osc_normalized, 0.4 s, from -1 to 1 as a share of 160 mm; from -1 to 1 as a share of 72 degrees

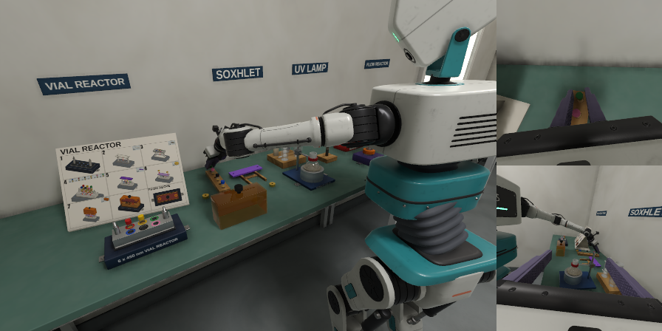R 449 -102 1085, -8 99 -7, 100 8 3, 128. L 622 610 875, 58 33 -75, 50 -87 1, 27. Base. Camera -448 614 1331, 90 -17 -41, -20 -98 -5

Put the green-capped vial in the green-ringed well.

[0.000, 0.000, 0.000, 0.000, 0.000, 0.000, -1.00, 0.000, 0.001, -0.003, 0.000, 0.000, 0.000, 0.70, 0.000, 0.000, 0.000]
